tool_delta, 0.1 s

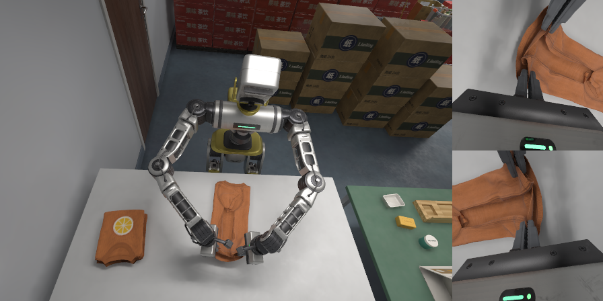R 55 1003 275, 29 96 0, -9 3 -100, 3. L 159 1004 261, -38 92 6, -5 -9 99, 4. Base. Camera 1892, 8 78 62, 100 -10 0

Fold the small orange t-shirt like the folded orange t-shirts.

R508487477498500500497 L506512477501500503498 B500500500
